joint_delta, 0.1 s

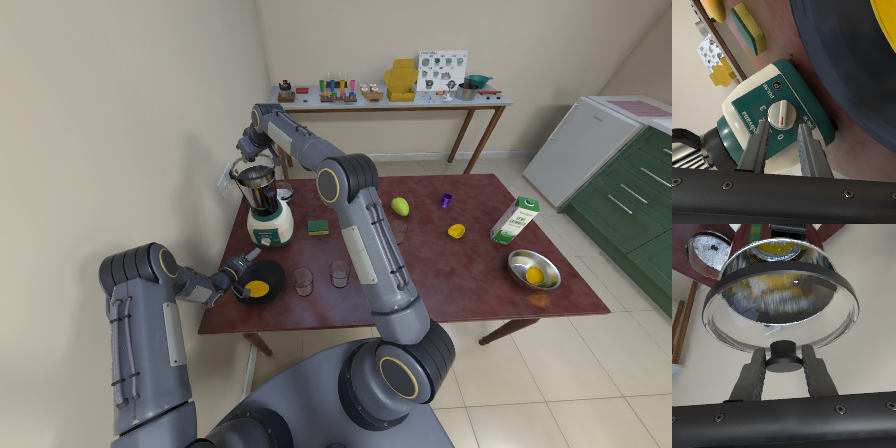R joints -15 56 -6 36 -2 51 161, 775 -66 1159, 60 30 -74, -45 89 0, 35. L joints -5 76 -20 86 -55 -60 72, 629 37 838, 63 -71 -31, 24 55 -80, 28. Torso joints 568. Base. Head -26 49. Camera 46 -33 1579, 59 -29 -75, -44 -90 0

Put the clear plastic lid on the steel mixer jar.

R497510499486500500504490 L500503497493496502497500 B500500500 E501500
